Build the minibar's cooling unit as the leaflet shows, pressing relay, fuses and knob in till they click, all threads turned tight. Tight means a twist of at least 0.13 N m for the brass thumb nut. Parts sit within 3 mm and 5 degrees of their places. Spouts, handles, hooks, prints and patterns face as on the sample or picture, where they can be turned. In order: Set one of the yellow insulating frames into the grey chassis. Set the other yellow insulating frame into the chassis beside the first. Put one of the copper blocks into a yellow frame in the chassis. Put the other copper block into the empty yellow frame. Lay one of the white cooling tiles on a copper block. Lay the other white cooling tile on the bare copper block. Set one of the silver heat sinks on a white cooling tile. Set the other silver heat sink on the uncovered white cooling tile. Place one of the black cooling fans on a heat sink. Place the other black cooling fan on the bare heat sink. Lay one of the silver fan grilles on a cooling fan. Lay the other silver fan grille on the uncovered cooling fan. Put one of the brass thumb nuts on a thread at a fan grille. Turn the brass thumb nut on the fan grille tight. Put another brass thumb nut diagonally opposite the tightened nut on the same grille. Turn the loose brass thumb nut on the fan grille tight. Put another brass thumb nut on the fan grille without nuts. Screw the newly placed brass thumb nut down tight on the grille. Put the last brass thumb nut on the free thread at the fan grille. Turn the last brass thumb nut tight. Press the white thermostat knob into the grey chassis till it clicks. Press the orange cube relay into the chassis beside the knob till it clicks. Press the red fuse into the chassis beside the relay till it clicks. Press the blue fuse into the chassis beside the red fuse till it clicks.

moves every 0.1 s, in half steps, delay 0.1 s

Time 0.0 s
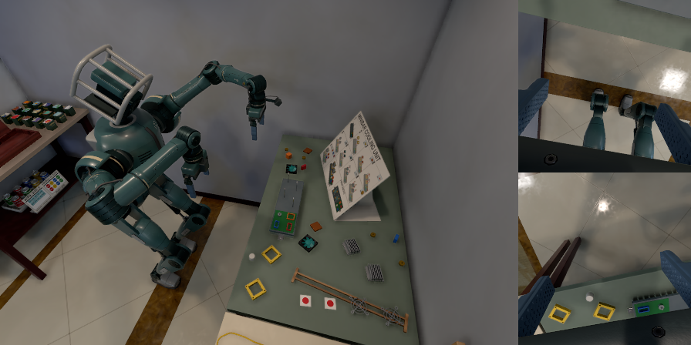C544 R438684427500600500525499597110e392642369 L493677499500600500475500403110e444634555

hold
L493502508
L481502520
L463504542
L444506563
L430510576
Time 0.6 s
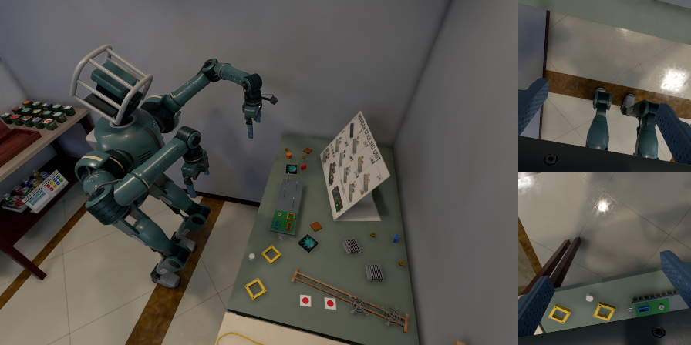C544 R438684426500600501525499597110e392642369 L487678505500600500475500403110e442635561

L425512580e451514597
L425516580e447520592
L427518579
L440520564
L461522543
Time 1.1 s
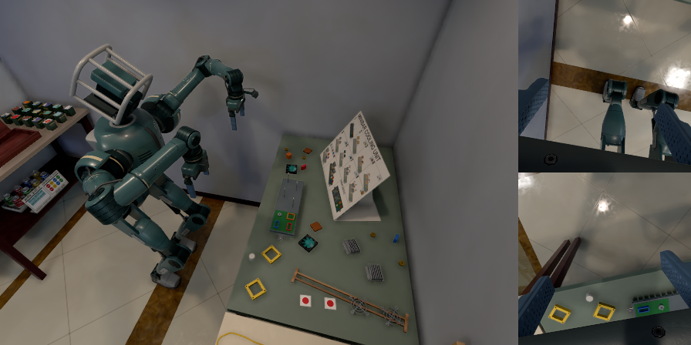C544 R438684427500600501525499597110e392642369 L468682526501600499475500403110e430640586

L480516523
hold
L498500501
hold
hold
B502499504
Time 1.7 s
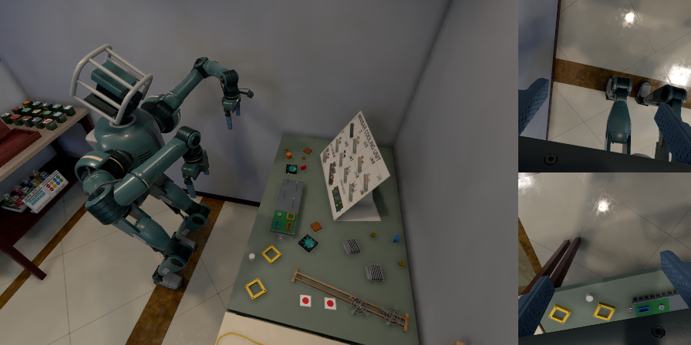C544 R438684426500600500525499597110e392642369 L464684530500600500475500403110e426644592

B509496515
B518492529
B527488543
B535485555
B541483565
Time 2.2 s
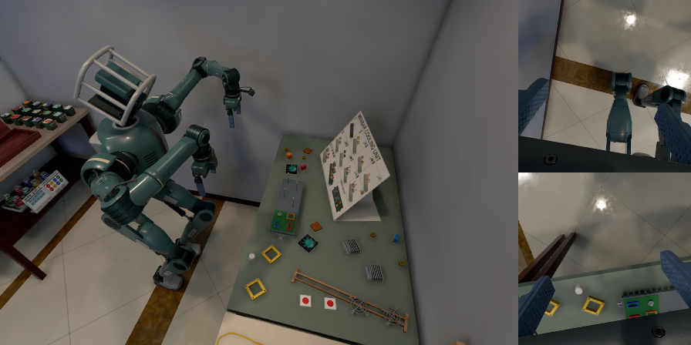C544 R448683429501600500518499598110e407642368 L466684534500600500482500402110e423644593

B544482571
B546482574
B547482575
B545483572
B540484565
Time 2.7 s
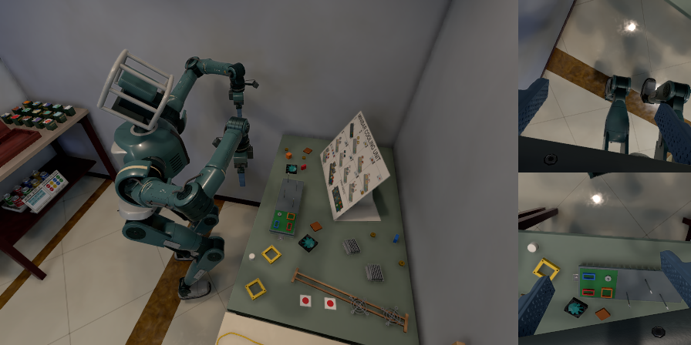C544 R480684441500600501492499600110e456642372 L471684547500600500508500400110e414644594

L498500501 B534486556
B527488544
B519492531
B509496516
hold
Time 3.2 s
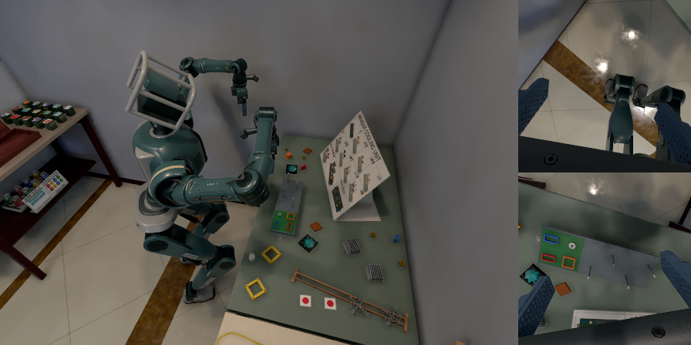C544 R502684456500600500473499596110e490642383 L472685558500600500527500404110e407644593

hold
hold
hold
hold
R499500498500500500464
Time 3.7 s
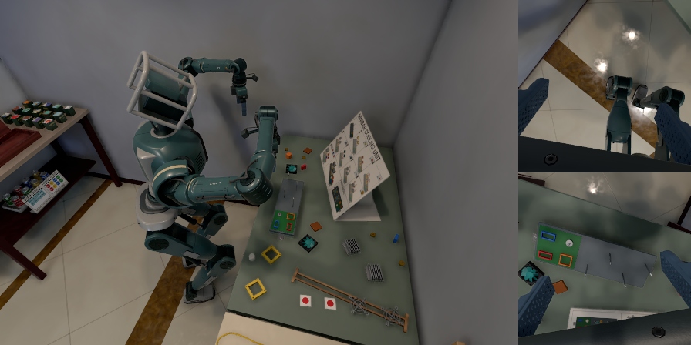C544 R502684457500600501472499596110e491642384 L471684559500600500528500404110e406644593

R498506487500504500500
R497514470500512500500
R493528444500522500500
R489538423500528500500
R486542411500532500500
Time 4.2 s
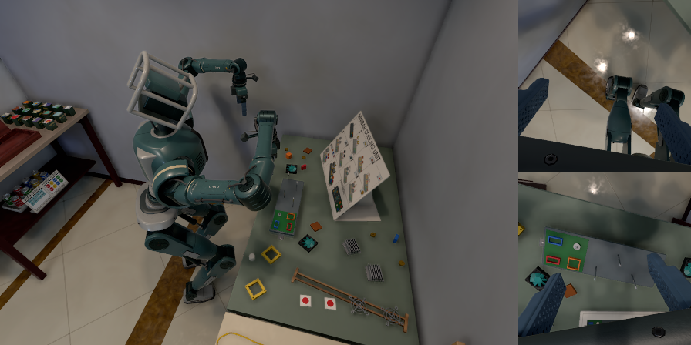C544 R501687450500600501481499598081e489645377 L472684559500600500528500404110e406644593

R487544409498534501500
R486544407498536501500e445538418
R488544406500536500500e437544419
R486544407500534500500e431546427
R488546406499534503500
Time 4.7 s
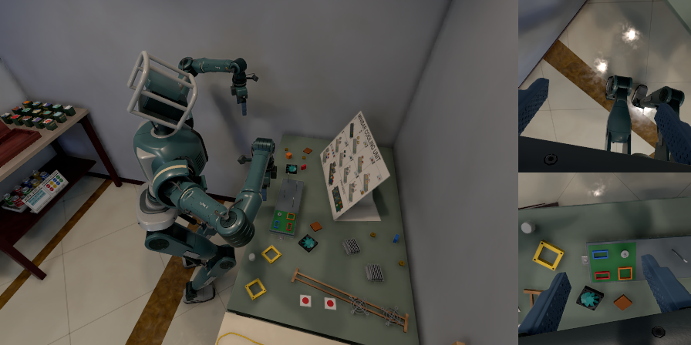C544 R498698426501600501512499599074e476656355 L472684559500600500528500404110e406644593

R489544408498536501500
R486544407498536501500
R486544407500534500500
R489544408500534500500
R489546408498534501500
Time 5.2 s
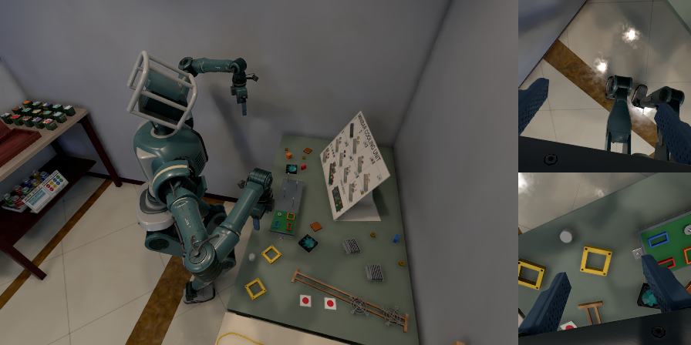C544 R495710401500600501543499590074e455670339 L472684559500600500528500404110e406644593

R488546406498536501500
R486546407497536499500e412542487
R487548409497534499500e420538494
R489550412500532500500e426528498
R490554414500532500500e432522502
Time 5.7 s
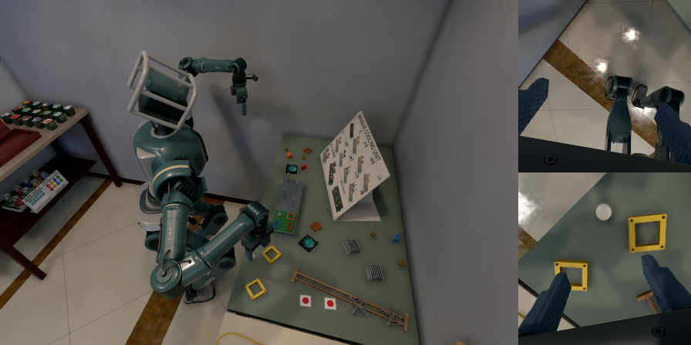C544 R491723377500600500570500572074e431682334 L471684559500600500528500404110e406644593

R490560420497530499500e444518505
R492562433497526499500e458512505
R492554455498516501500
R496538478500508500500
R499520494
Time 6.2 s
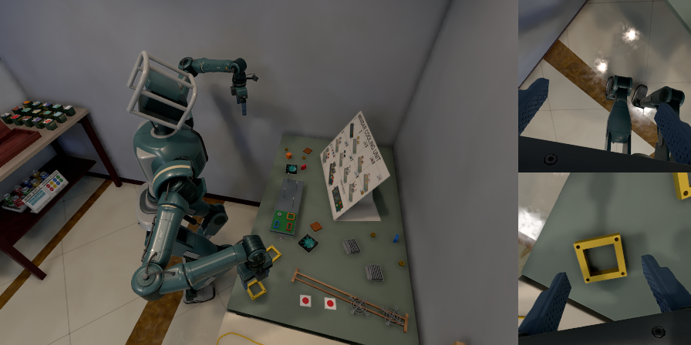C544 R489738358500600500585500553074e418686335 L471685559500600500528500404110e406644593

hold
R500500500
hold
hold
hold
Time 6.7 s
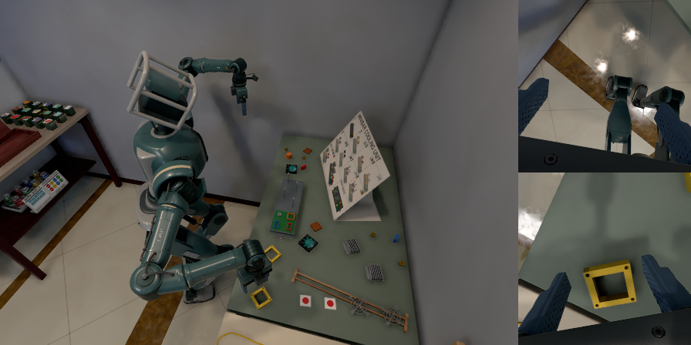C544 R489741357500600500586500552074e417685335 L472684559500600500528500404110e406644593

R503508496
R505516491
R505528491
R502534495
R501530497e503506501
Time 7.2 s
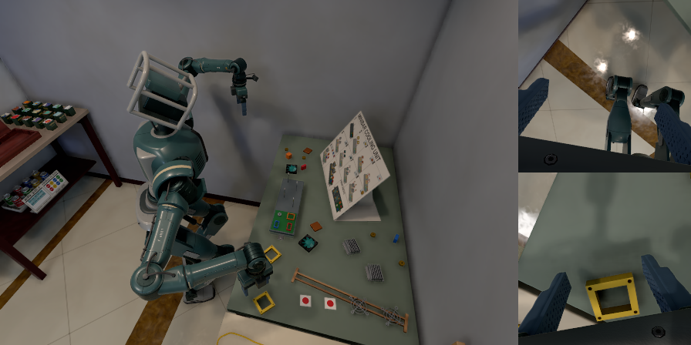C544 R489744356500600500586500552074e418685335 L472684559500600500528500404110e406644593

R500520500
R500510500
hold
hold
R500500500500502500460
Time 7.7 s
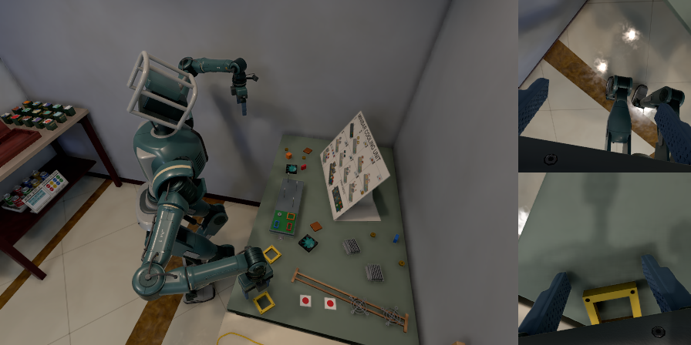C544 R490749356500600500586500552074e418686335 L472684559500600500528500404110e406644593

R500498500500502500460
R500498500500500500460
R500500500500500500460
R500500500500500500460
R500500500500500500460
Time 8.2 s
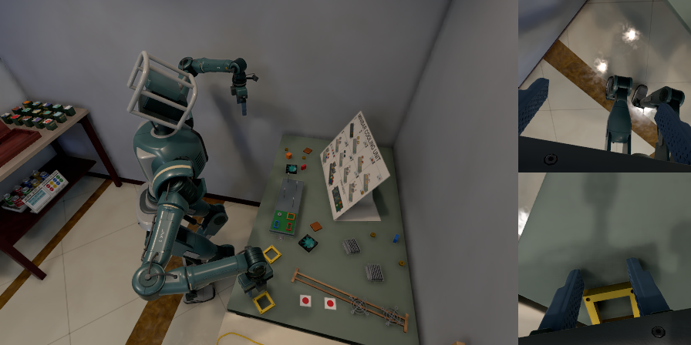C544 R490749356500600500586500551041e418686335 L472684559500600500528500404110e406644593

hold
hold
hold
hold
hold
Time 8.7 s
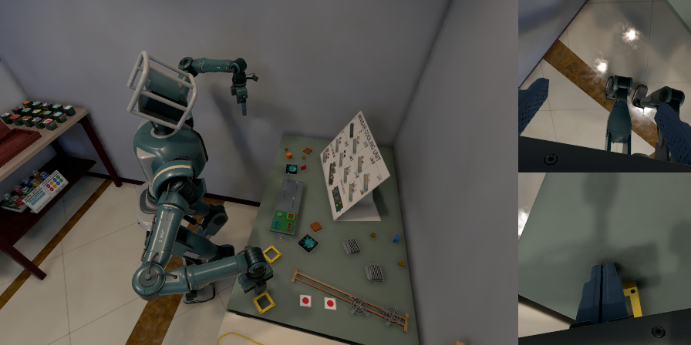C544 R490749356500600500586500551000e418686335 L472684559500600500528500404110e406644593

hold
R500488500500500500540
R503472496500500500540
R512450483500500500540
R519440466500500500540
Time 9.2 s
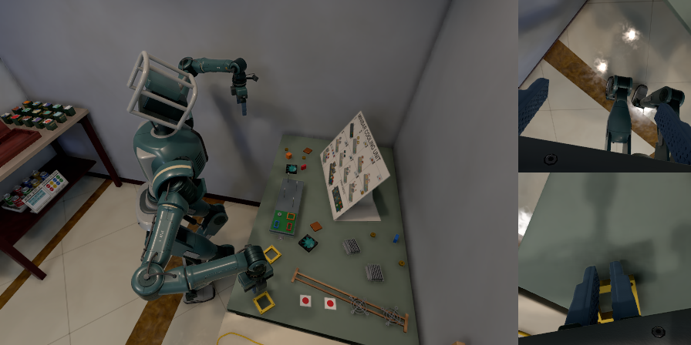C544 R490745355500600500586500551017e418685335 L472684559500600500528500404110e406644593

R528462453500500500540e517500498
R532494447498500501540e523498498
R522518463498500501534e517498498
R507526483
R501518497
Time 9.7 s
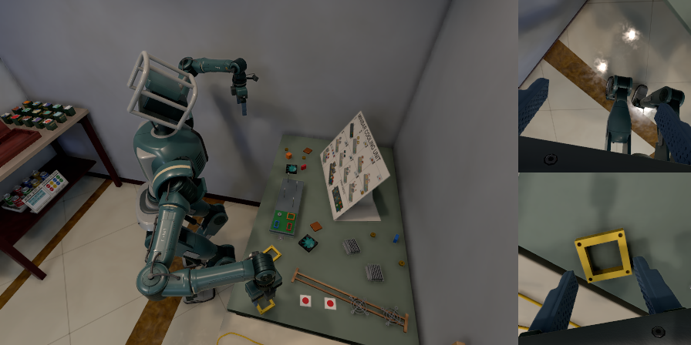C544 R496740345500600500586500551062e422684335 L472684559500600500528500404110e406644593

hold
hold
hold
R500510500
R500518500
R498528501
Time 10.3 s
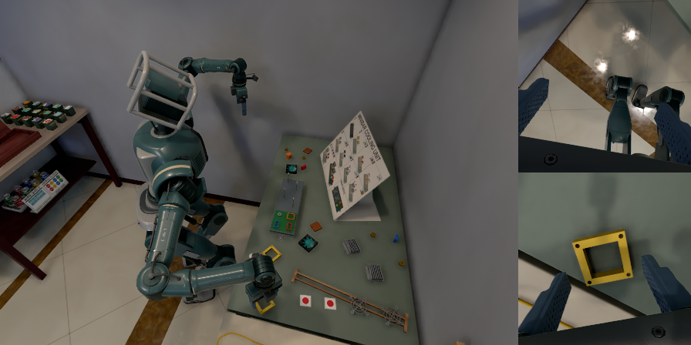C544 R496742345500600500586500551074e422684335 L471684559500600500528500404110e406644593

R498532501
R498528501500498500500
R500518500
hold
R500502500
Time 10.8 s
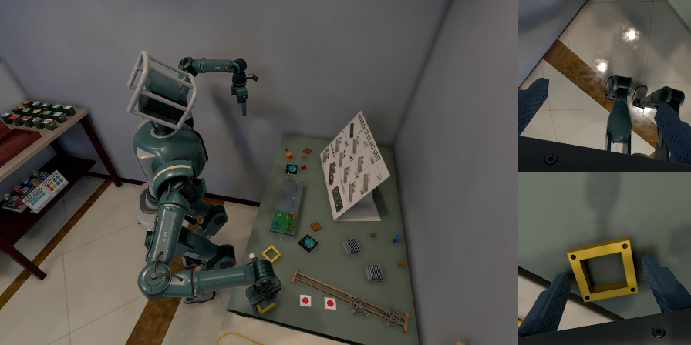C544 R496749345500600500586500552074e423684335 L472684559500600500528500404110e406644593

R500500500500500500460
R500500500500500500460
R500500500500500500460
R500500500500500500460
R500500500500500500490
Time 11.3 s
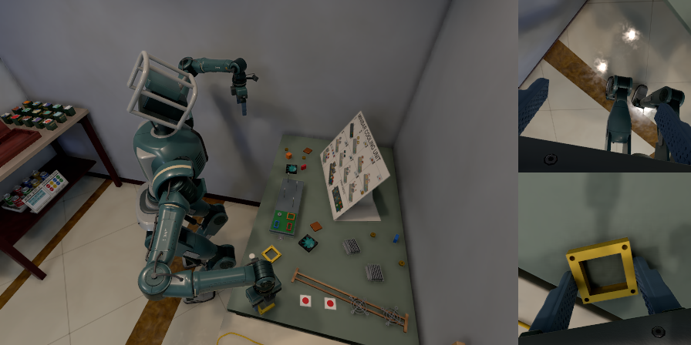C544 R496750345500600500586500552057e423684335 L472684559500600500528500404110e406644593

R500500500500500500490
R500500500500500500490
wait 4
R501484502e498506501
R503466507500502500500e498506501
R509450533500506500500e511500499
R517444563500512500500e526496499
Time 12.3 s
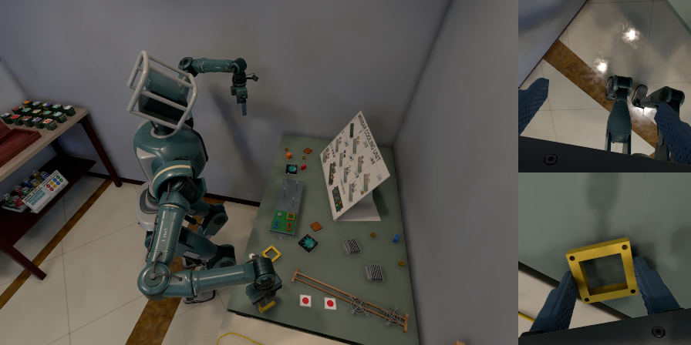C544 R496745346500600500586500551056e422684335 L472684559500600500528500404110e406644593

R524450586500514500500
R527462598500516500500
R527474602500518500500
R528480604502518499500
R528484604502518499500
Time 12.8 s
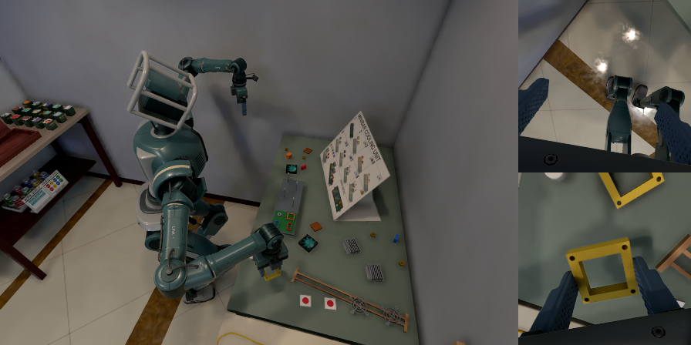C544 R503734370500600499592500538056e435680335 L472684559500600500528500404110e406644593

R529484606503518501500
R528484604502518499500
R529484606500518500500
R528486604500518500500e594458548
R529484606502518499500
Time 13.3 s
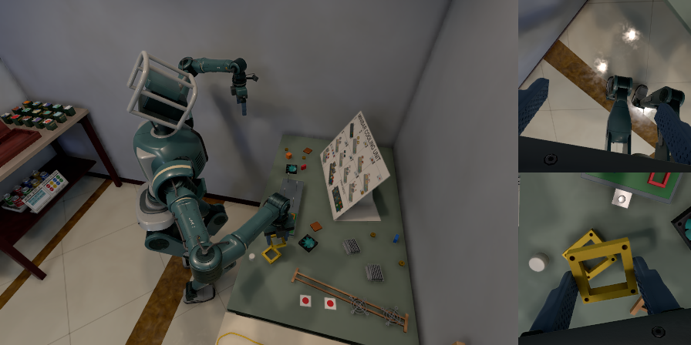C544 R510730398500600499597501523056e458671341 L471684559500600500528500404110e406644593

R528484604501518497500
R528484604500518500500
R530486603500518500500
R530484603502518499500e568466581
R528484604502518499500e561468584
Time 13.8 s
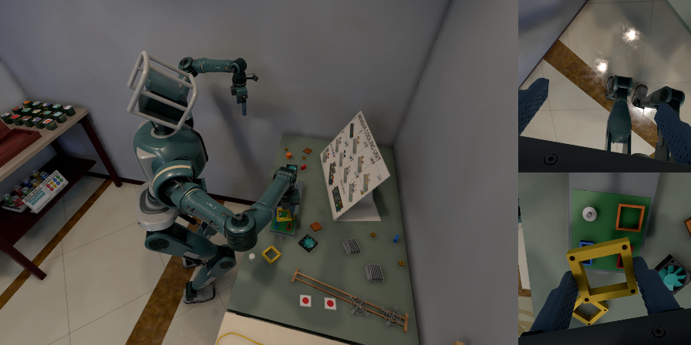C544 R518726426499600499600501506056e481661359 L472684559500600500528500404110e406644593

R529484606501518497500
R529486606501518497500
R531486605502518499500
R529486606500518500500
R528488604499518498500
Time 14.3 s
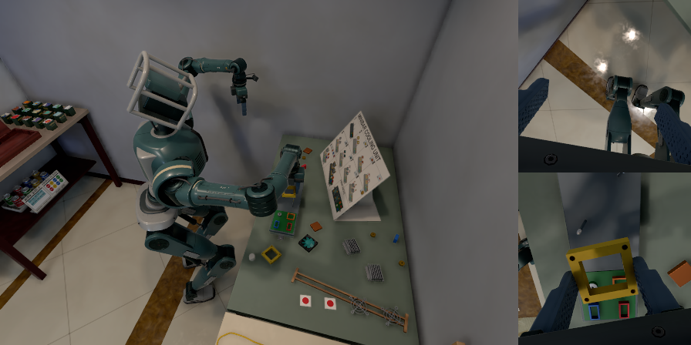C544 R525722454500600500599500489056e496656383 L472684559500600500528500404110e406644593

R529490601501516497500
R526494596502516499500
R520504573502512499500
R513508545501508497500
R507508519
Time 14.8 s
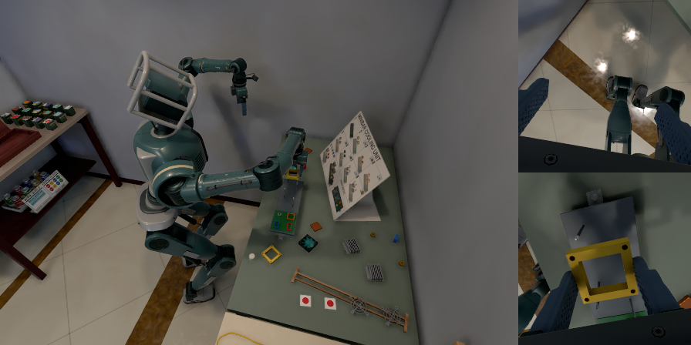C544 R531721477500600500597500476056e502656408 L472685559500600500528500404110e406644593

R503502505
hold
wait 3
R500502500
R499506498
R499510498
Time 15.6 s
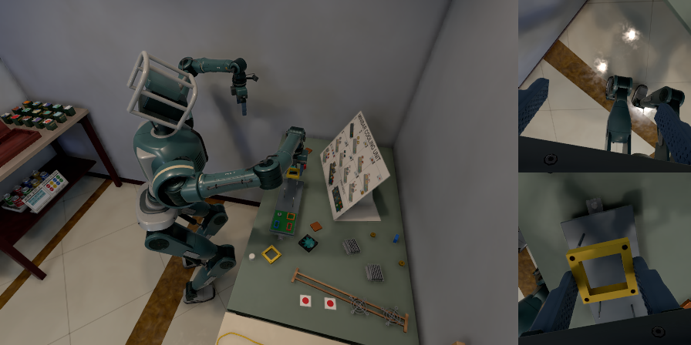C544 R532721479500600500597500475056e502657411 L472684559500600500528500404110e406644593

R498510496
R496510497e500498500
R497510499500498500500e501500502
R498510501e501502502
R499512498e501502502
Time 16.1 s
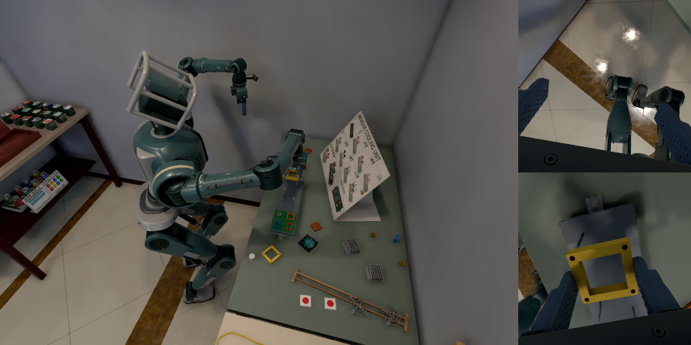C544 R532724478500600500597500476056e502657410 L472684559500600500528500404110e406644593

R499512498e501502502
R500510500e502504504
R500510500e503510501
R500512500e502510499
R500512500e501504502
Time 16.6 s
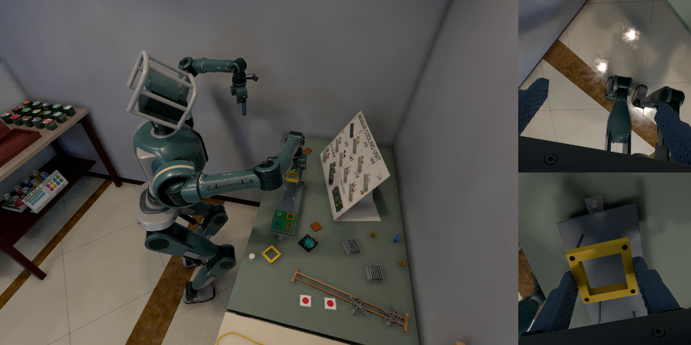C544 R531727478500600500597500476056e502659411 L472684559500600500528500404110e406644593

R500510500
R500510500
R499508498
hold
hold
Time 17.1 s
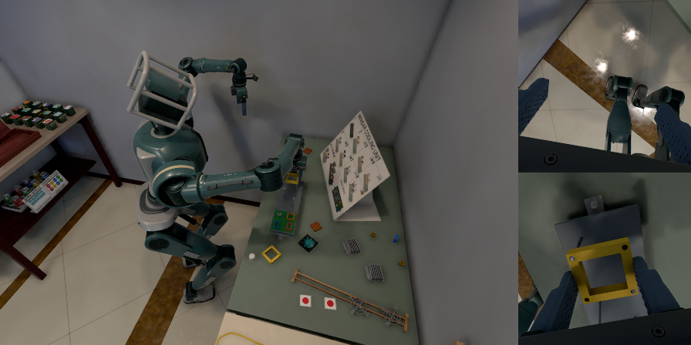C544 R531730478500600500597500476056e502660411 L472684559500600500528500404110e406644593

R500510500
R500522500
R500534500
R499540498
R499540498
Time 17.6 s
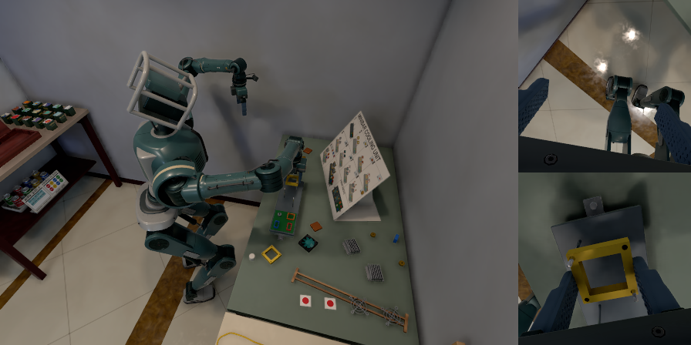C544 R531734478500600500597500476056e503662411 L472684559500600500528500404110e406644593

R497538499
R497530499
R497520499
hold
hold
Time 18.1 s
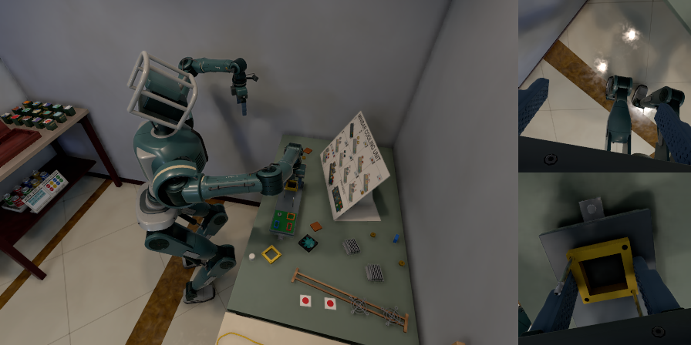C544 R531742478501600500597499475056e503666412 L472684559500600500528500404110e406644593

hold
R500500500500500500500
hold
hold
hold
R500500500500500500512
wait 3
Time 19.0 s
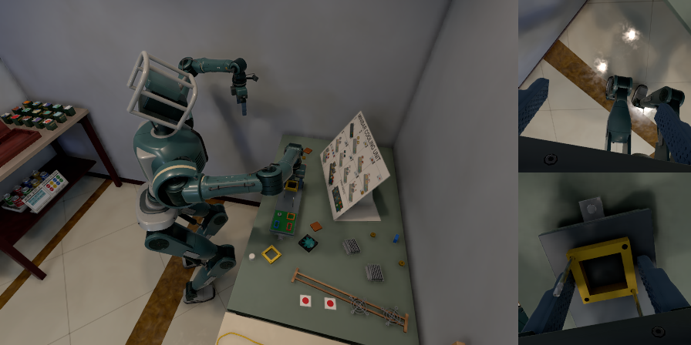C544 R531742478500600500597500475068e503666412 L472684559500600500528500404110e406644593

R500494500
R500480500
R498458501
R498426501
R497412488498496501505
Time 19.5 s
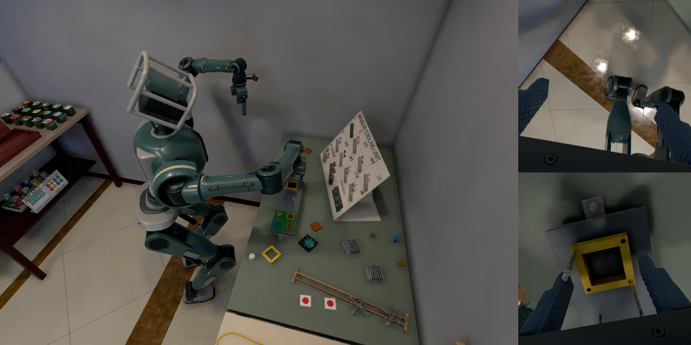C544 R531736478500600500597500476068e503664411 L472684559500600500528500404110e406644593

R487424460499486503500
R477452429499478503500
R470480406501472502500
R468500398500468500500
R467510394498466501500
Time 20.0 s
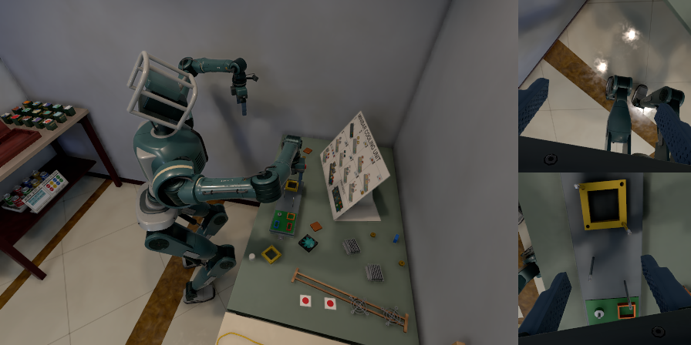C544 R526722462500600500600500493073e500656396 L472684559500600500528500404110e406644593

R465514395499466503500e463506400
R465516395499466503500e455508402
R465514395501466502500
R466514397500468500500
R467516394498468501500
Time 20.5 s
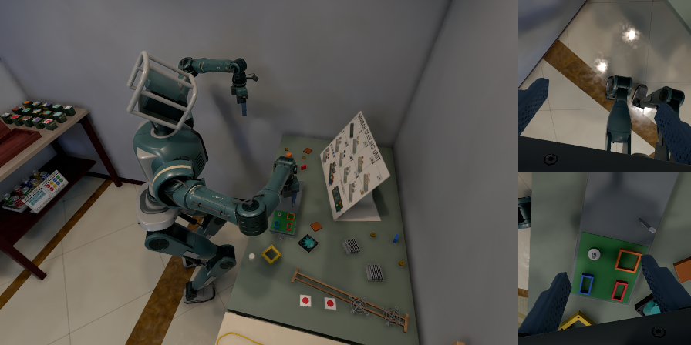C544 R517725434500600501597500524073e489658369 L472685559500600500528500404110e406644593

R467516394498468501500
R466518397499468503500
R467522398499466503500
R467528398498468501500
R469538404500470500500
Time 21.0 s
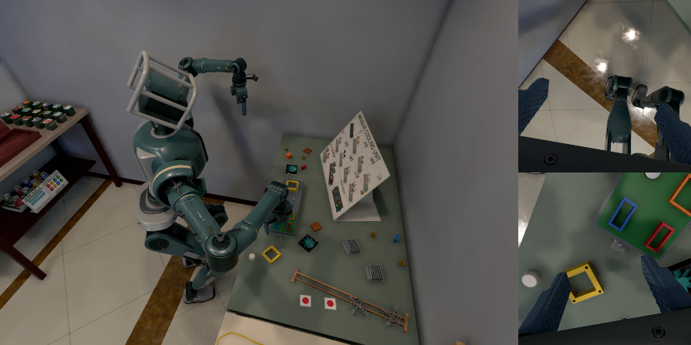C544 R508731407500600500586500552073e469667347 L472684559500600500528500404110e406644593

R473544420500474500500
R483542451498482501500
R493532477498492501500
R498516492
hold
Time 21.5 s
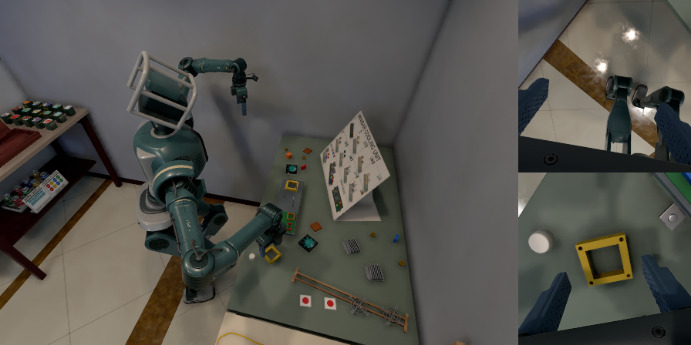C544 R504740392500600500576500565073e453674339 L472684559500600500528500404110e406644593

hold
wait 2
R502510499
R504520498
R505532496
R504536498
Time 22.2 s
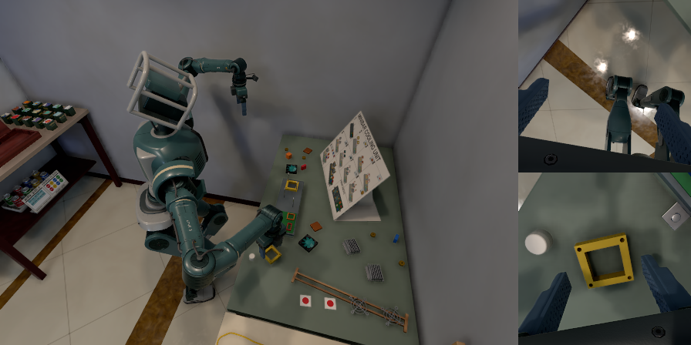C544 R504742392500600500576500564073e453674339 L472684559500600500528500404110e406644593

R500530500
R500520500
hold
hold
hold
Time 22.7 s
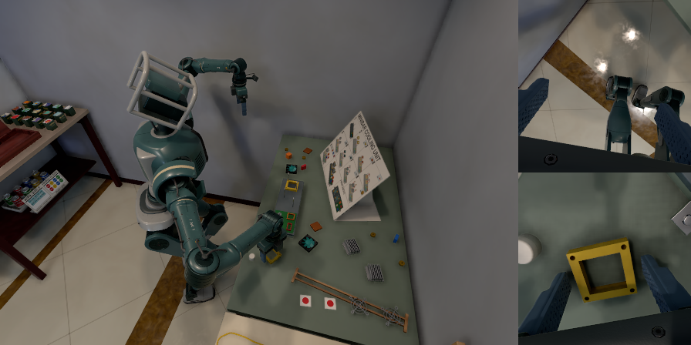C544 R504749391500600500576500564073e455674339 L472684559500600500528500404110e406644593

R500500500500500500460
R500500500500500500460
R500500500500500500460
R500500500500500500460
R500500500500500500490
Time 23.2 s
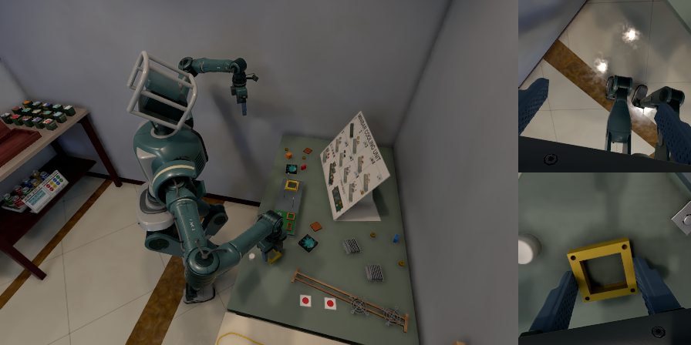C544 R505749391500600500576500564057e455674339 L472684559500600500528500404110e406644593

R500500500500500500490
R500500500500500500490
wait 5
R500486500
R501468502
R503444512500496500500
R509426524500492500500
R516424548500486500500
